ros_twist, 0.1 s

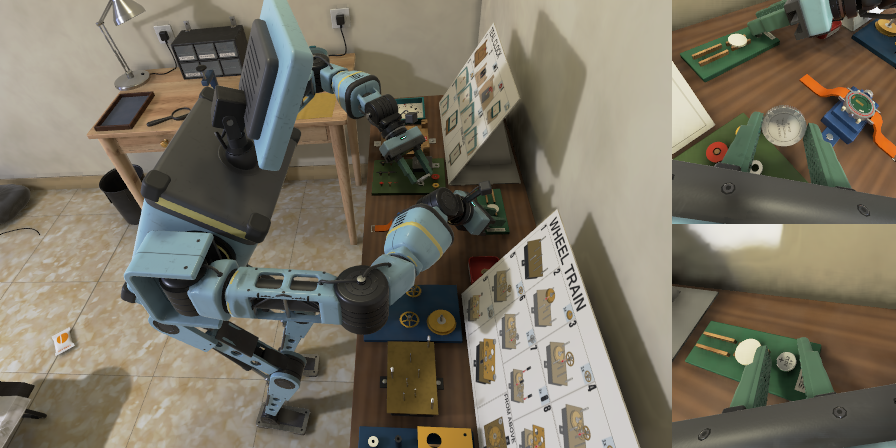R 687 109 898, 69 44 -57, 52 -86 -3, 28. L 503 230 929, 53 -62 -58, -77 -64 -1, 42. Base. Camera 525 -734 1747, -20 68 -71, 98 15 -13

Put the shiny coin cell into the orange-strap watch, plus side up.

right_twist: {linear: {x: 0.000, y: 0.000, z: 0.000}, angular: {x: 0.00, y: 0.00, z: 0.00}}
right_gripper: {position: 0.028}
left_twist: {linear: {x: 0.000, y: 0.000, z: 0.000}, angular: {x: 0.00, y: 0.00, z: 0.00}}
left_gripper: {position: 0.032}
cmd_vel: {linear: {x: 0.000, y: 0.000}, angular: {z: 0.00}}
